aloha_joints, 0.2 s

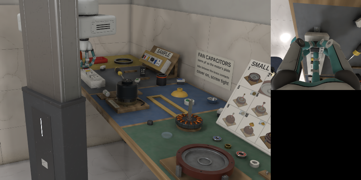R joints -52 59 96 0 26 124, 391 418 76, 0 0 -100, 30 -95 0, 30, tips 0 -19 146, 17 -6 146, 19 26 146, -10 15 147, -26 -8 146. Torso joints 860. Base. Camera -742 -1060 544, 69 64 -32, 68 -73 2
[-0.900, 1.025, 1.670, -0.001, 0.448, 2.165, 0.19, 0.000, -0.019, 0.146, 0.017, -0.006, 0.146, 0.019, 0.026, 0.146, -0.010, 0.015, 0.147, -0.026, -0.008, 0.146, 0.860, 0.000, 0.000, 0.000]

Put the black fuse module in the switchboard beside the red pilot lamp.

[-0.900, 1.033, 1.665, -0.001, 0.446, 2.165, 0.10, 0.000, -0.012, 0.143, 0.010, 0.000, 0.142, 0.009, 0.017, 0.141, 0.000, 0.003, 0.138, -0.015, -0.004, 0.141, 0.860, 0.000, 0.000, 0.000]
